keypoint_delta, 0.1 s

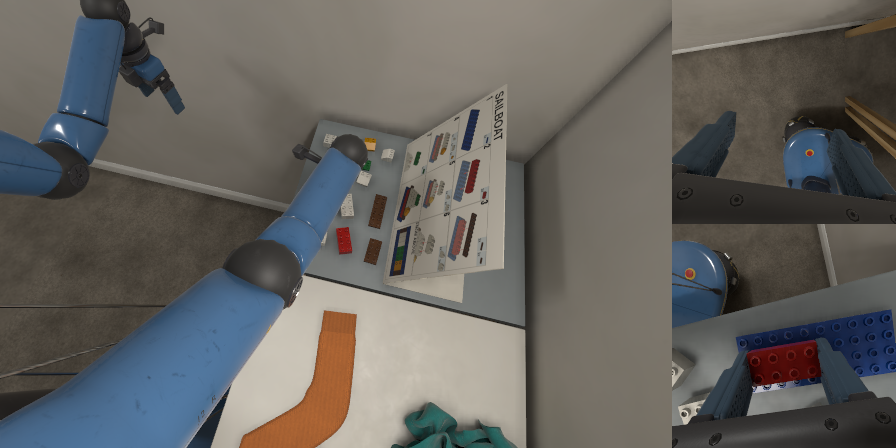R -16 726 398, -29 95 9, 29 0 96, 63. L -406 628 613, 2 100 2, 85 -1 -53, 94. Base. Camera 1512, 4 91 40, 100 -5 0

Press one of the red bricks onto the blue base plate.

R499512498503500510497500490 L503502504499500499499500499
